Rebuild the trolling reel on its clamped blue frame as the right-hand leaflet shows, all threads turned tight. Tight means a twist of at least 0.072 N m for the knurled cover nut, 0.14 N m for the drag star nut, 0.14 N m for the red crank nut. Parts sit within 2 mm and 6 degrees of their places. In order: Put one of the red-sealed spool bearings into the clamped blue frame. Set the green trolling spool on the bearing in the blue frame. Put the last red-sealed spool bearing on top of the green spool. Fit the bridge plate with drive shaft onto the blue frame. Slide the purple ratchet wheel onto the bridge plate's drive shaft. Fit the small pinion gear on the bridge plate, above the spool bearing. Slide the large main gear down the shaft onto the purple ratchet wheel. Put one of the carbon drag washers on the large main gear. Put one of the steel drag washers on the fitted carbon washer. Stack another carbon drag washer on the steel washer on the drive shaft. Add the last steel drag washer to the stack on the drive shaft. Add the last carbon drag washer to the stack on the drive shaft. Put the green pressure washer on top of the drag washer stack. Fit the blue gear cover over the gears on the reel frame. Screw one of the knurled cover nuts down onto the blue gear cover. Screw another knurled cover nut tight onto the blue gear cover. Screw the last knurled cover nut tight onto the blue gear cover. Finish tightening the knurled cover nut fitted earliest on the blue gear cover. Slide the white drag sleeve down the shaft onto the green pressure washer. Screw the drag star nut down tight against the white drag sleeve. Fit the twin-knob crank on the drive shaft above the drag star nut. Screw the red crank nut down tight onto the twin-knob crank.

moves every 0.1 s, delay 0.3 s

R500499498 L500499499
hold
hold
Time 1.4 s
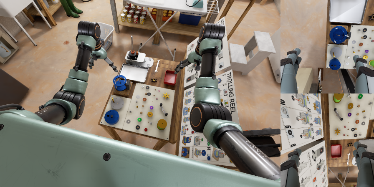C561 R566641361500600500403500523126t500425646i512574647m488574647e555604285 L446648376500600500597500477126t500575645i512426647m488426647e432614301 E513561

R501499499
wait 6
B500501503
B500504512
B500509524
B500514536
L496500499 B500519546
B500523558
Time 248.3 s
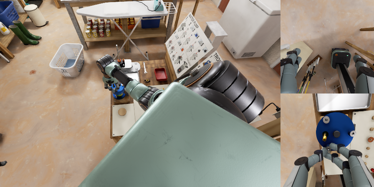C557 R456678374500600500600500509000t500493644i512513646m488498643e513620318 L350649250500600500564500576126t500575645i512426647m488426647e410615205 E450557

R501499500500512500500
R501499500500507500500
hold
hold
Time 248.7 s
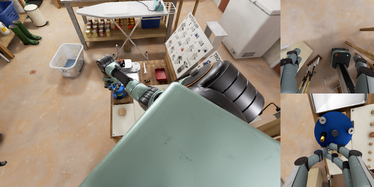C557 R456678374500600500600500492000t500493644i512513646m488498643e514620319 L350649251500600500564500576126t500575645i512426647m488426647e410615205 E450557

R501498500t500514493i500485494m500493496
R501497500t500505498i500495498m500498499
R504491499t500499500i500501500m500501500
R509486496500498500500t500498500i500502500m500502500
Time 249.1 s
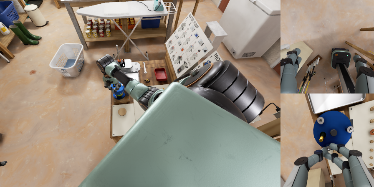C557 R456678374500600500600500491000t500493644i512513646m488498643e513620319 L350649251500600500564500576126t500575645i512426647m488426647e410615205 E450557

R523487489500493500500t500498499i500503500m500503500
R538493480500488500500t500491500i500509500m500513501
R549499475500483500500t500489501m500514502
R555504472499478500500i500503500m500515502
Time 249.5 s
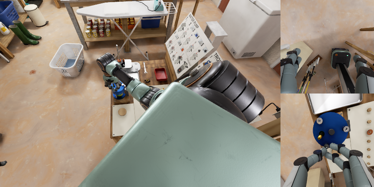C557 R460674372500600500600500496000t500491645i512515646m488501644e518622317 L350649250500600500564500576126t500575645i512426647m488426647e411615205 E450557

R558508471499474500500m500510502
R557510472499473500500t500498500i500498500
R557513472499471500500m500503501
R555514473500470500500t500499500
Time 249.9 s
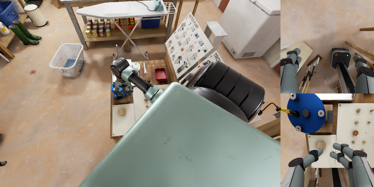C557 R481675362500600500597500525021t500480645i512521646m488516646e543626312 L350649251500600500564500576126t500575645i512426647m488426647e410615205 E450557

R555516472500470500500m500501500
R555517471499470500500m500501500
R554519472499472500500
R552522473500474500500
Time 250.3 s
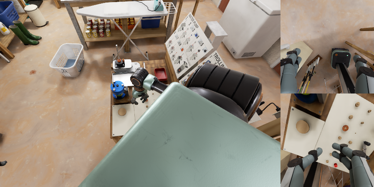C557 R504681350500600501577500563023t500479645i512520646m488519647e572618308 L350649251500600500564500576126t500575645i512426647m488426647e410615205 E450557

R549526475500478500500
R544528478500481500500
R532527484500486500500
R518523490500492500500
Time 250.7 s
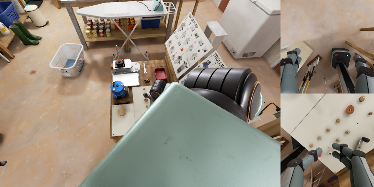C557 R526691339500600500548500588024t500479645i512520646m488520647e592602307 L349649251500600500564500576126t500575645i512426647m488426647e409615205 E450557

R507513495500497500500
hold
hold
hold
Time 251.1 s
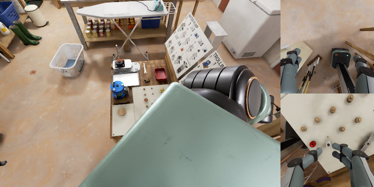C557 R535701335500600500535500594024t500479645i512520646m488520647e594601301 L349649251500600500564500576126t500575645i512426647m488426647e409615205 E450557

R501504501
R501510502500499500500
R501511501
R500510500
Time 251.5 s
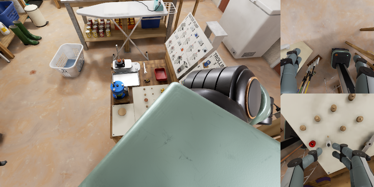C557 R535701335500600500535500594024t500479645i512520646m488520647e594602300 L349649251500600500564500576126t500575645i512426647m488426647e410615205 E450557

R500507499
hold
R501501499
hold
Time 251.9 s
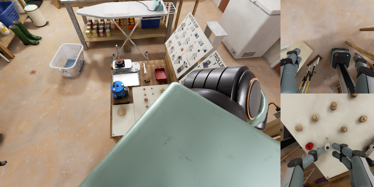C557 R535706335500600500534500594024t500479645i512520646m488520647e592606298 L349649251500600500564500576126t500575645i512426647m488426647e410615205 E450557

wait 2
Rt500505500i500496500m500495500
hold
Rt500505500i500496500m500495500
Rt500505500i500496500m500495500
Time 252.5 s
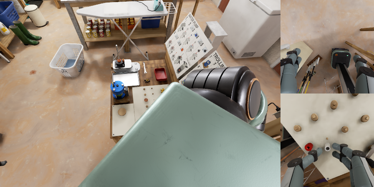C557 R535706335500600500534500594023t500479645i512520646m488520647e591606297 L349649251500600500564500576126t500575645i512426647m488426647e410615205 E450557

Rt500505500i500496500m500495500
Rt500505500i500496500m500495500
Rt500505500i500496500m500495500
Rt500499500i500501500m500495500
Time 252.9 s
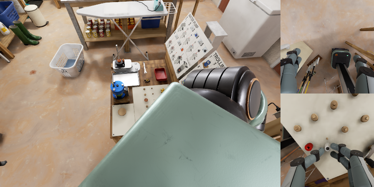C557 R535706335500600500534500594011t500486645i512515646m488513647e591606297 L349649251500600500564500576126t500575645i512426647m488426647e410615205 E450557

Rm500495500
Rt500504499i500497499m500499499
Rt500508497i500494498m500498498
R500499499m500498498
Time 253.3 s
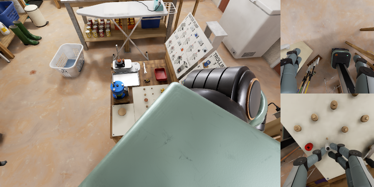C557 R535706335500600500534500594007t500487646i512515647m488507647e591606297 L349649251500600500564500576126t500575645i512426647m488426647e410615205 E450557

Ri500493498
Rt500504499
R500495500
R499488500500498500500
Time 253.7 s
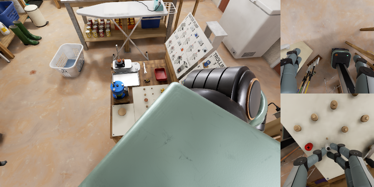C557 R535706335500600500534500594002t500491645i512514647m488505645e591606297 L349649251500600500564500576126t500575645i512426647m488426647e410615205 E450557

R491480505500492500500
R479474512500484500500
R468470519500476500500
R463471523500469500500
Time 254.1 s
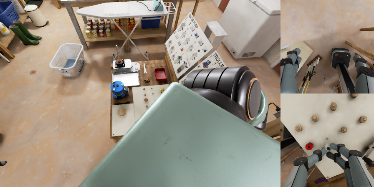C557 R535703335500600500532500595002t500490645i512514647m488505645e593604300 L349649251500600500564500576126t500575645i512426647m488426647e410615205 E450557

R460473524500465500500
R462478522500465500500
R465480521500464500500
R466481520500464500500
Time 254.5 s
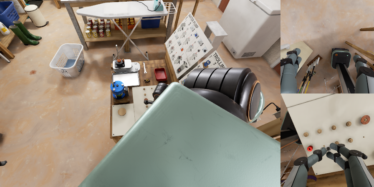C557 R519690345500600500488500599002t500490646i512514647m488505645e585609307 L349649251500600500564500576126t500575645i512426647m488426647e410615205 E450557

R468482519500464500500
R468483519500464500500
R468483519501464500500
R468484519501464500500
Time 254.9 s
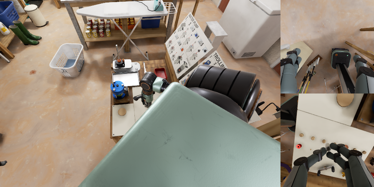C557 R506683353500600500446500584002t500490646i512514647m488505645e571617311 L350649251500600500564500576126t500575645i512426647m488426647e410615205 E450557

R468484519500464500500
R468484519500464500500
R467484520501464500500
R466484520501464500500
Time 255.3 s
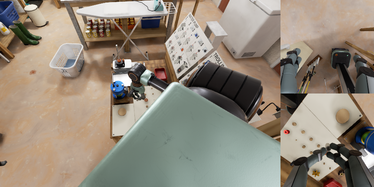C557 R492677362500600500411500546002t500490646i512514647m488505645e554623314 L350649251500600500564500576126t500575645i512426647m488426647e410615205 E450557

R464483521500464500500
R462483523500464500500
R459483525500465500500
R457483526501467500500
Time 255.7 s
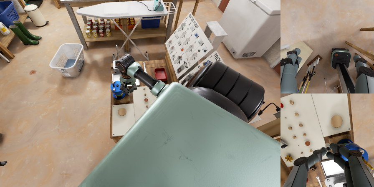C557 R476670372500600500401500489002t500490646i512514647m488505645e535623319 L350649251500600500564500576126t500575645i512426647m488426647e410615205 E450557

R461485523501473501500
R469490517501481501500
R482495510501489500500
R493498504
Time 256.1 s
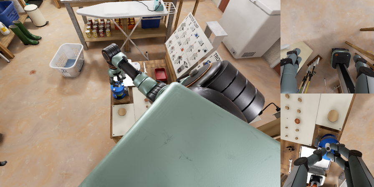C557 R461664381500600500414500450002t500490646i512514647m488505645e515616326 L350649251500600500564500576126t500575645i512426647m488426647e410615205 E450557

hold
hold
hold
hold
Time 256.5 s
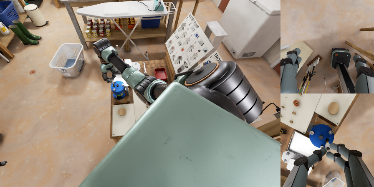C557 R454663385500600500421501438002t500490646i512514647m488505645e509613328 L350649250500600500564500576126t500575645i512426647m488426647e411615204 E450557

R502501500497500502500
R502503501495500504500
R503506501496500504500
R502508500
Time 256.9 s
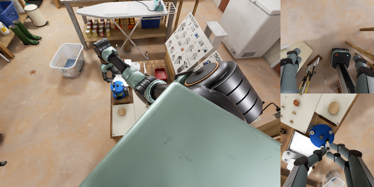C557 R454663385499600499421499438002t500490645i512514647m488505645e510613328 L350649250500600500564500576126t500575645i512426647m488426647e410615205 E450557

R501511499
R500513499
R501515499
R501516501
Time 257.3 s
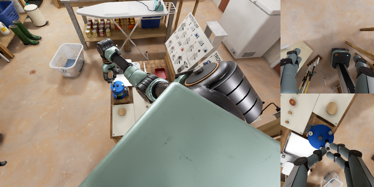C557 R454667385496600495421494438002t500490646i512514647m488505645e511612329 L350649250500600500564500576126t500575645i512426647m488426647e410615204 E450557

R501515501
R501512500
R502509499t500503499
R501508499t500501500i500494498m500502501
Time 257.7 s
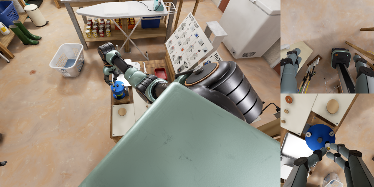C557 R454673386496600495422494438002t500491645i512514647m488505645e510612329 L350649250500600500564500576126t500575645i512426647m488426647e410615205 E450557

hold
hold
R501499499t500502499
hold
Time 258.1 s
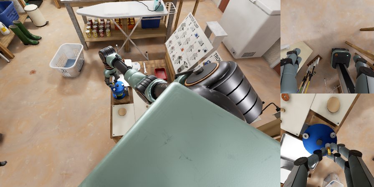C557 R454677386496600495421494438002t500490646i512514647m488505645e509613329 L350649250500600500564500576126t500575645i512426647m488426647e410615205 E450557

R501499499
hold
Rt500502499i500496498
Rt500501500i500499500
Rt500499500i500501500m500501500
Rt500498500i500502500m500503500
Rt500496500i500503500m500504500
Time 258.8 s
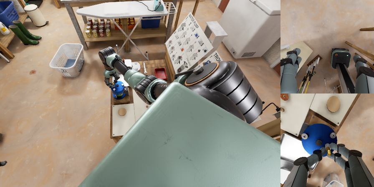C557 R454677386496600495421494438003t500490646i512514647m488506646e510613328 L350649250500600500564500576126t500575645i512426647m488426647e410615205 E450557

Rt500495500i500504500m500505500
Rt500494500i500504500m500507501
Ri500500499m500507501
hold
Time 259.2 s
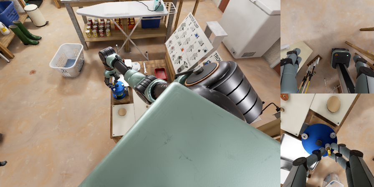C557 R454677386496600495421494438010t500486646i512517647m488510646e510613328 L350649250500600500564500576126t500575645i512426647m488426647e410615205 E450557

Ri500498500
R501497499
R501486499
R501475499
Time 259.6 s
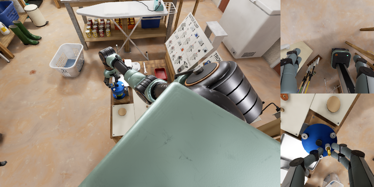C557 R454677386496600495421494438018t500482646i512518647m488516647e510613328 L350649250500600500564500576126t500575645i512426647m488426647e410615205 E450557

R502467499
R503467499
R509478500
R518493501
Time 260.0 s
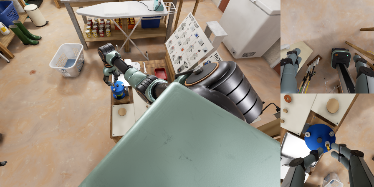C557 R454669386496600496421494438018t500482646i512517647m488517647e511613329 L350649250500600500564500576126t500575645i512426647m488426647e410615205 E450557

R534506503500500499500
R547513504
R557519505501501499500
R559521505
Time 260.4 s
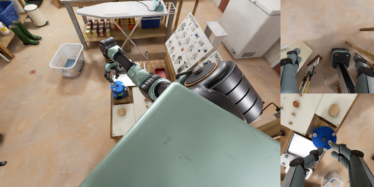C557 R462664386496600496421495438018t500482646i512517647m488517647e518614330 L350649250500600500564500576126t500575645i512426647m488426647e411615205 E450557

R560523505501501499500
R559523505
R559524505501501499500
R559524505
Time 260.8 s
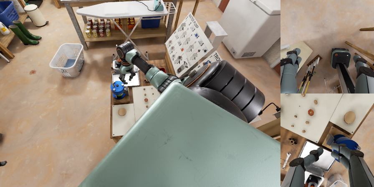C557 R485673389498600497421496439018t500482646i512517647m488517647e539616330 L350649250500600500564500576126t500575645i512426647m488426647e410615204 E450557

R559525504501501499500
R558524504
R557524504501500499500
R557525505501500499500
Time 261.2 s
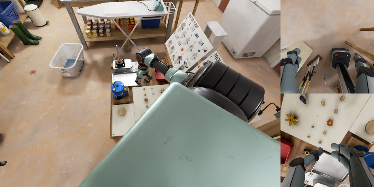C557 R510684391499600498420498440018t500482646i512517647m488517647e559611330 L350649251500600500564500576126t500575645i512426647m488426647e410615205 E450557

R555526504
R552525504
R540521503
R527516502
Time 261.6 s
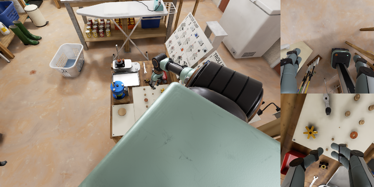C557 R533695394500600499420499440018t500482646i512517647m488517647e570606329 L350649251500600500564500576126t500575645i512426647m488426647e410615205 E450557

R513508500501500500500
hold
hold
hold
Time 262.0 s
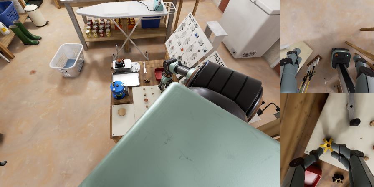C557 R546702395499600499420499440018t500482646i512517647m488517647e570606329 L349649251500600500564500576126t500575645i512426647m488426647e410615205 E450557

hold
hold
R500505498t500492500i500508500m500508500
R500510498500501500500t500484500i500516500m500516500
R499512498m500515500
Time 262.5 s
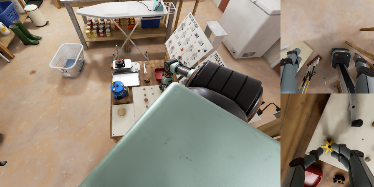C557 R546702395500600500420500440018t500482646i512517647m488517647e571606329 L350649251500600500564500576126t500575645i512426647m488426647e410615205 E450557

R499510498
R500506499
R500503499
hold
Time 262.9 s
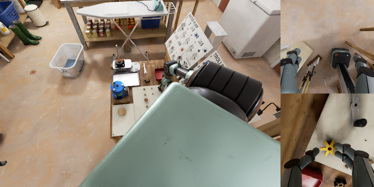C557 R546706395500600499419499441046t500468646i512531647m488531647e567608329 L350649251500600500564500576126t500575645i512426647m488426647e410615205 E450557

hold
hold
Rt500509500i500491500m500491500
Rt500513500i500487500m500488500
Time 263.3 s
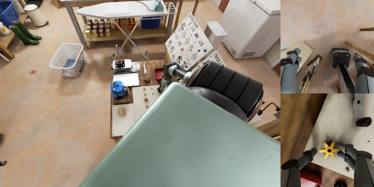C557 R545708395500600500419499441050t500466646i512533647m488533647e566609329 L350649251500600500564500576126t500575645i512426647m488426647e410615205 E450557

Rt500509500i500492500m500492500
Rt500506498i500495499m500495499
Rt500511496i500492497m500493498
Rt500516494i500488496m500489496
hold
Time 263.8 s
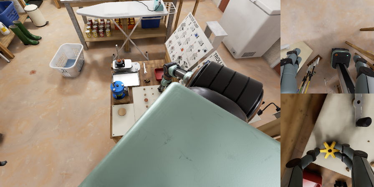C557 R546708395500600500419500441034t500474646i512525647m488525647e566609329 L350649251500600500564500576126t500575645i512426647m488426647e410615205 E450557

Rt500516495i500487497m500488497
R500495498i500487496m500488497
R500488498
R495478498
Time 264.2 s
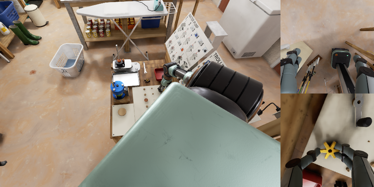C557 R546708395500600500419500441031t500476645i512524647m488524646e566609329 L350649251500600500564500576126t500575645i512426647m488426647e410615205 E450557

R486468497
R474461496
R462459495
R453462494500500500500
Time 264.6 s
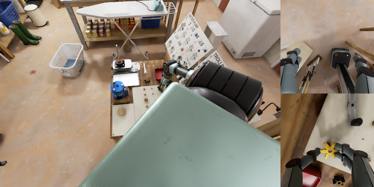C557 R543700394500600500419500441031t500476645i512524647m488524646e571605329 L350649251500600500564500576126t500575645i512426647m488426647e410615205 E450557

R447465493
R446470492
R444472493
R444475493
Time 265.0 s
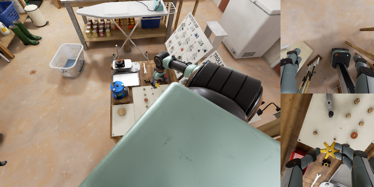C557 R525685392500600500419500441031t500476645i512524647m488524646e571604331 L349649251500600500564500576126t500575645i512426647m488426647e410615205 E450557

R444476493
R442478492
R441480492
R441482492
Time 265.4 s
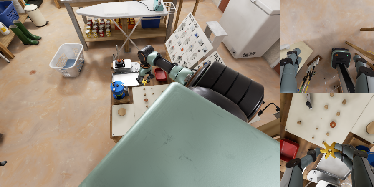C557 R501674390500600500419500441031t500476645i512524647m488524646e555612331 L350649251500600500564500576126t500575645i512426647m488426647e410615205 E450557

R440483492
R441487492
R445491493
R455497494
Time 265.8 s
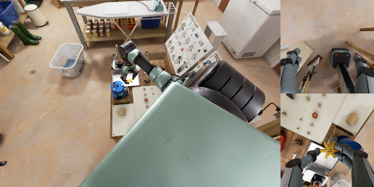C557 R476667387500600500419500441031t500476645i512524647m488524646e531617329 L350649251500600500564500576126t500575645i512426647m488426647e410615205 E450557

R470503495
R485506497
R495503499501500500500
hold
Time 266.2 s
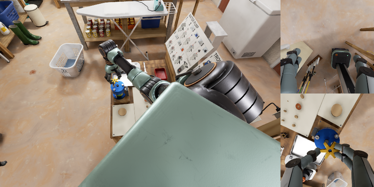C557 R458666385500600500419500441031t500476645i512524647m488524646e513615327 L350649251500600500564500576126t500575645i512426647m488426647e411615205 E450557

hold
hold
R502500499500500501500
R503502500499500502500
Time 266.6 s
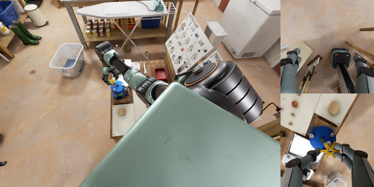C557 R456667385501600500419501441031t500476645i512524647m488524646e510614327 L350649250500600500564500576126t500575645i512426647m488426647e410615205 E450557

R503503500
R502504500
R501504499
R500504499
